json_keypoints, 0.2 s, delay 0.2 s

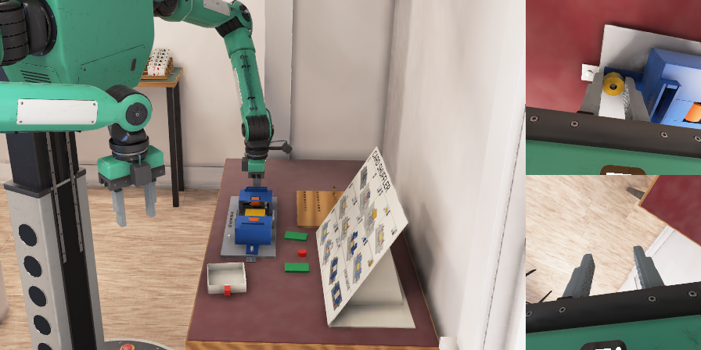R 416 -293 331, 0 1 -100, 41 91 1, 50. L 277 447 29, 1 0 -100, 43 -90 0, 25. Base. Camera 1129 -1153 902, -42 81 -41, 89 46 0
{"right": {"points": [415.1, -294.1, 450.9, 401.3, -324.9, 330.6, 430.0, -261.3, 331.3]}, "left": {"points": [275.9, 447.5, 149.3, 286.2, 426.7, 29.4, 266.8, 467.7, 29.2]}, "base": [0.0, 0.0, 0.000]}

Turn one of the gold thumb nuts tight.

{"right": {"points": [415.1, -294.2, 450.9, 401.4, -325.0, 330.6, 430.1, -261.4, 331.2]}, "left": {"points": [275.7, 447.6, 149.5, 289.2, 420.1, 29.6, 263.3, 474.6, 29.4]}}
